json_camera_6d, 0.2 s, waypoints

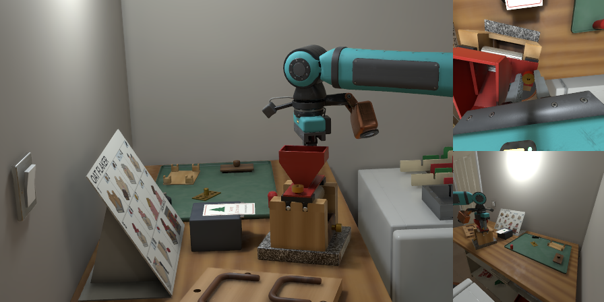R 182 38 1643, 5 97 25, -10 -24 97, 24. Base. Camera 616, -5 -97 -25
{"arm": {"position": [0.182, 0.038, 1.643], "rotation": [-0.993, 0.072, -0.090, -0.105, -0.240, 0.965], "gripper": 0.024}, "base": [0.000, 0.000, 0.000]}

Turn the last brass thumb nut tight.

{"arm": {"position": [0.182, 0.037, 1.643], "rotation": [-0.968, -0.015, 0.252, 0.248, -0.250, 0.936], "gripper": 0.016}, "base": [0.000, -0.001, 0.000]}
